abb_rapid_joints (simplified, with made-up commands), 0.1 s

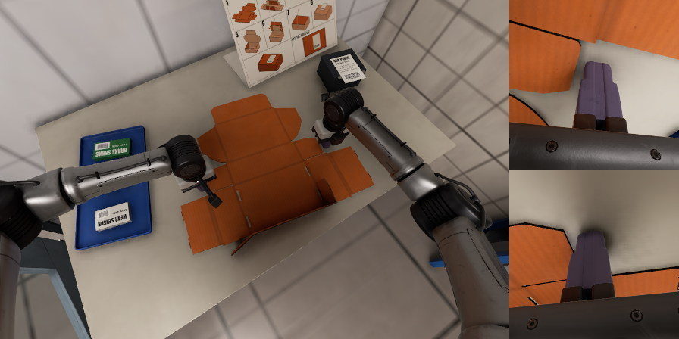R joints 46 31 -49 75 52 -92 18, 589 -272 12, -1 0 -100, 20 -98 0, 0. L joints 69 32 -96 100 69 -77 -88, 479 123 28, 0 0 -100, -36 93 0, 0. Torso joints 352. Base. Head -6 66. Camera 219 -6 678, 41 -4 -91, -11 -99 0
T_ROB_R: MoveAbsJ [46.1,31.5,-49.3,74.7,51.8,-92.2,17.7], v10, fine, tool0;
T_ROB_R: g_MoveTo 0.0;
T_ROB_L: MoveAbsJ [68.8,32.5,-95.7,100.0,69.1,-76.9,-88.2], v10, fine, tool0;
T_ROB_L: g_MoveTo 0.0;
Set_torso [351.7];
Set_base [0.0,0.0,0.0];
Set_head [-6.1,65.9];

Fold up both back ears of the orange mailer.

T_ROB_R: MoveAbsJ [46.0,31.5,-49.4,74.5,51.6,-91.8,17.7], v20, fine, tool0;
T_ROB_L: MoveAbsJ [67.5,32.3,-96.5,98.0,67.7,-74.8,-91.7], v150, fine, tool0;
T_ROB_L: g_MoveTo 0.1;
Set_base [0.0,0.1,0.0];
